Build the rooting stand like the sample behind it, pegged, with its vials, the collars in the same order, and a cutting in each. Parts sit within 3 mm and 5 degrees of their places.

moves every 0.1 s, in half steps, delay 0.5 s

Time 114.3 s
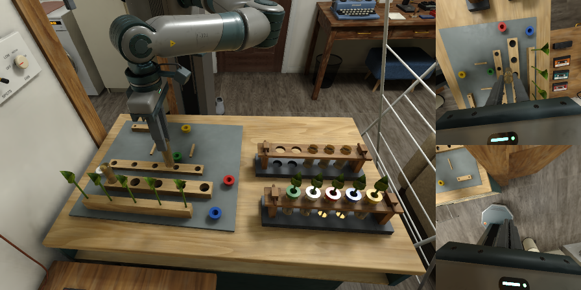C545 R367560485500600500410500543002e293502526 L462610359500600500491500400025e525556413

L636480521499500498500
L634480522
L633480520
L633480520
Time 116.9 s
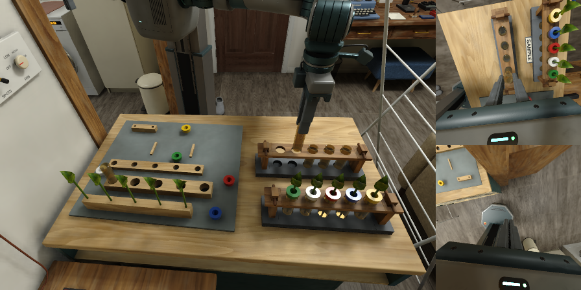C545 R367561485500600500410500543002e293503526 L551611371500600500491500400025e574556452

L499546503
L500534504
L500526504
L499518503
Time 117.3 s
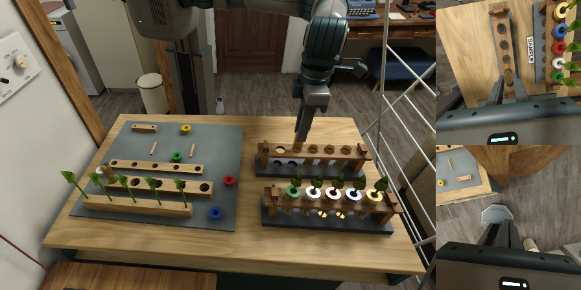C545 R367561485500600500410500543002e293503526 L551620371501600500491500400025e575557453

L499512503
hold
hold
hold
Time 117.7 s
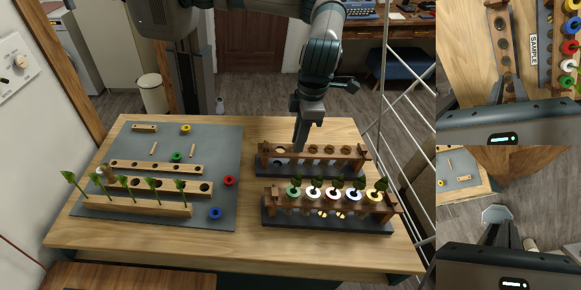C545 R367561485500600500410500543002e293503526 L551629371500600500491500400025e575559453

L499498503
hold
hold
hold
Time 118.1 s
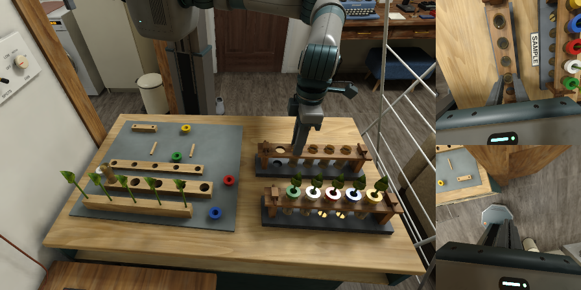C545 R367560485500600500410500543002e293503526 L551631371500600500491500400025e575559453

L499498503500500500511
hold
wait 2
L499488503
L499470503
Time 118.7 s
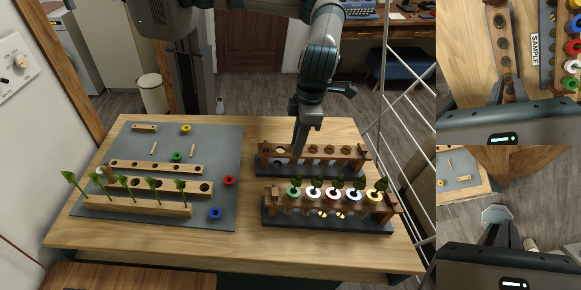C545 R367561485500600500410500543002e293503526 L551631371501600500491500400027e575559453

L490452502
L461444500
L428450497
L396466492
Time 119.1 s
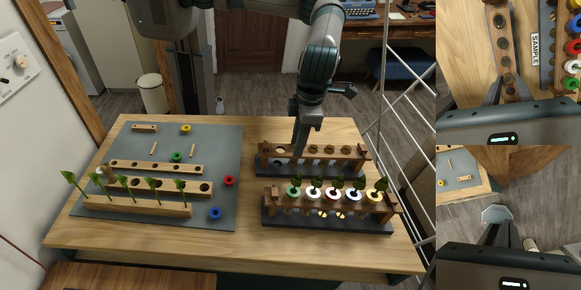C545 R367561485500600500410500543002e293503526 L551632371500600500491500400036e575559453

L376482492500500500505
L367492491
L364496490
L365496492
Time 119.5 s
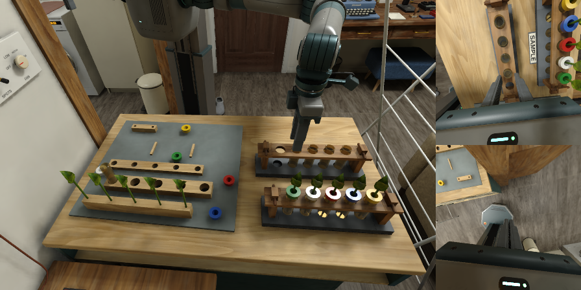C545 R367560485500600500410500543002e293503526 L548625371500600500491500400036e574558453

L365496492e437506435
L363494492e430506433
L363494491e426504435
L363494491e419504433
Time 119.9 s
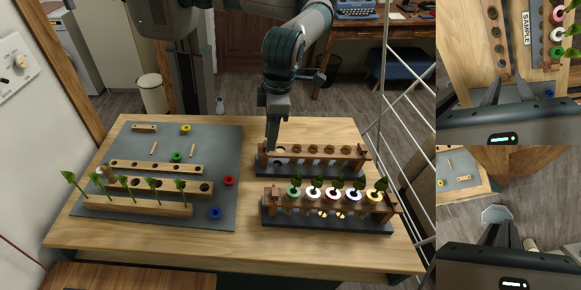C545 R367561485500600500410500543002e293503526 L528622368501600500491500400041e569559445

L364496490
L364496490
L365496492
L365494492
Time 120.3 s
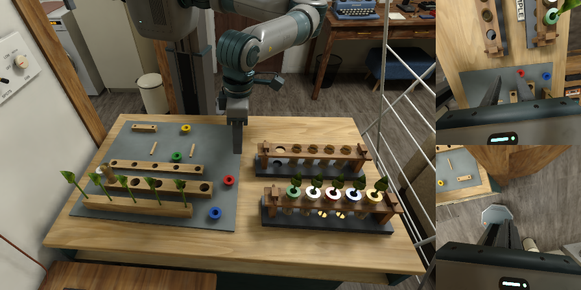C545 R367560485500600500410500543002e293503526 L505621366501600500491500400041e559561435

L365494492
L364494490
L364496490
L364496490e380498458
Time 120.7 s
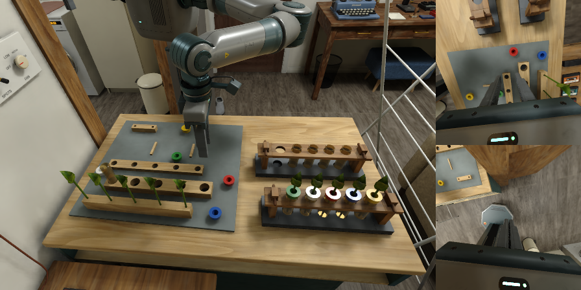C545 R367561485500600500410500543002e293503526 L482621364501600500491500400041e545561424

L365496492e380494464
L365494492
L365496492
L367494491
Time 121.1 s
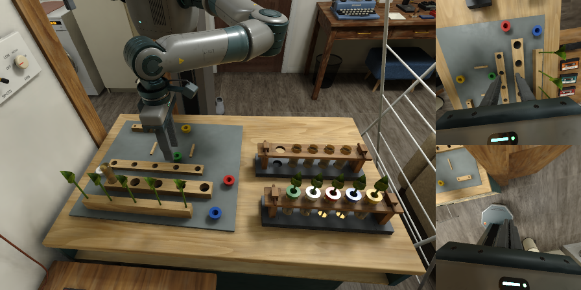C545 R367561485500600500410500543002e293502526 L459621362500600500491500400041e529563414

L376496492
L400496493
L429496496
L463496500
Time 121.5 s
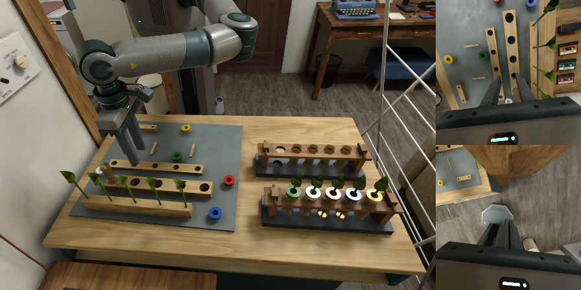C545 R367561485500600500410500543002e293502525 L437620360501600500491500400041e509562408

hold
hold
hold
hold
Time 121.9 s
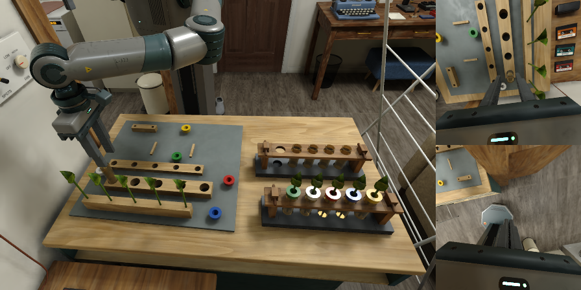C545 R366561485500600500410500543002e293502526 L417620358501600500491500400041e488562405

hold
hold
hold
L503498501
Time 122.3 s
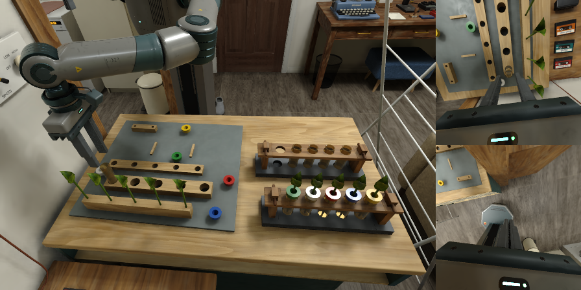C545 R367561485500600500410500543002e293502526 L413620358500600500491500400041e484561405

hold
L503498501
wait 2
L501510504
L501524504
L501540504
L503546501
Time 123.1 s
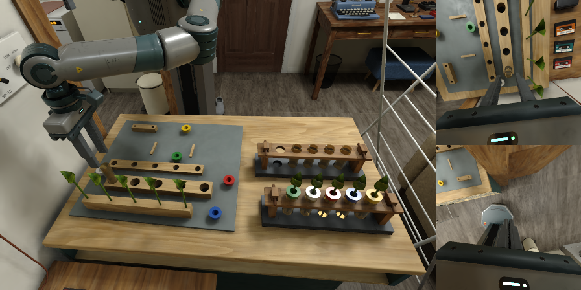C545 R367561485500600500410500543002e293502526 L414620357500600500491500400041e484561405

L503542501e494516500
L501534502
L501520502
hold
hold
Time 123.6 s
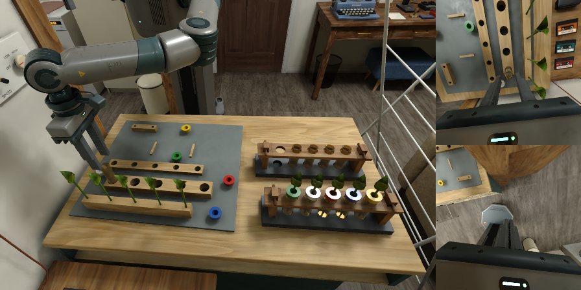C545 R367561485500600500410500543002e293502526 L414623357500600500491500400041e484563405

hold
L501498502500500500460
hold
hold
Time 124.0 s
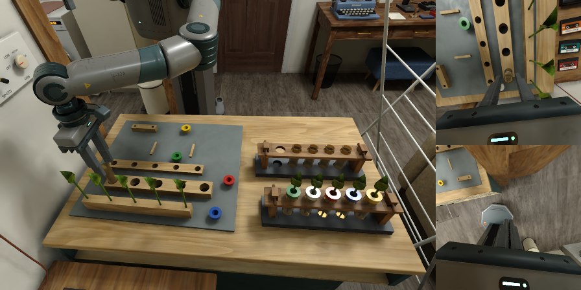C545 R367561485500600500410500543002e293503526 L414630357500600500491500400041e484566406

hold
L501486504
L501464504
L501438504
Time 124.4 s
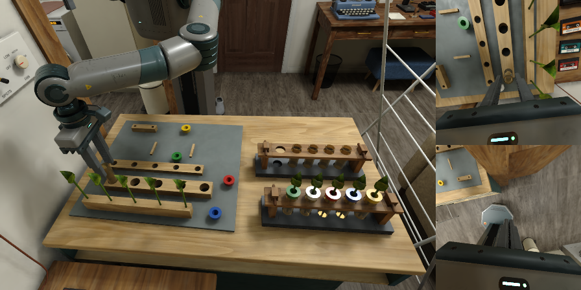C545 R367561485500600500410500543002e293503526 L414631357500600500491500400026e484566406

L503420503
L524418506
L557426507
L595446511
L623462515
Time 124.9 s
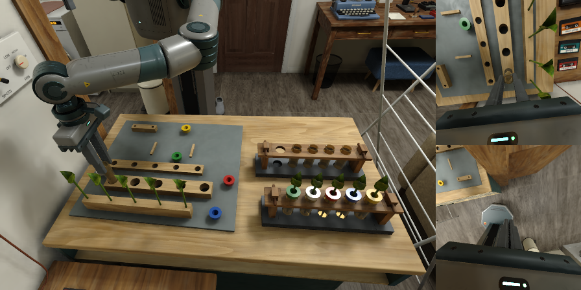C545 R367561485500600500410500543002e293503526 L414628357500600500491500400025e484565405

L637474518e623492515
L641480519
L643482518
L641482519
